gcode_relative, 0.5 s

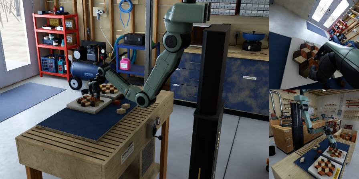R 687 -149 86, 0 1 -100, 86 -51 -1, 13, tips 23 34 129, 23 78 131, 8 54 76, -13 52 67. Base. Camera -304 1361 827, 39 -85 -36, -91 -41 0

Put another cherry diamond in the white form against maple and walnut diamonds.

G91 G1 X4.3 Y2.6 Z-17.1 A-1.3 B-0.1 C0.0 S0.0
